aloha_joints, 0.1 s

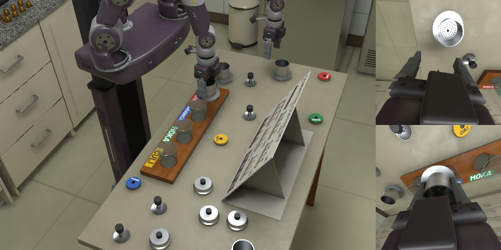R joints -38 26 29 110 0 15 38, 315 11 138, -1 -1 -100, 0 -100 1, 59. L joints 34 37 32 89 0 23 -34, 383 411 97, -1 -1 -100, 0 -100 1, 84. Torso joints 835. Base. Camera 1028 -1059 1137, -45 59 -67, 83 56 -7
[0.596, 0.642, 0.566, 1.545, -0.002, 0.397, -0.590, 0.89, -0.659, 0.454, 0.500, 1.926, -0.006, 0.268, 0.667, 0.63, 0.835, 0.000, 0.000, 0.000]

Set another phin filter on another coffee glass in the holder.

[0.597, 0.647, 0.564, 1.540, -0.002, 0.399, -0.591, 0.89, -0.660, 0.457, 0.498, 1.922, -0.005, 0.272, 0.666, 0.51, 0.835, 0.001, -0.051, 0.075]
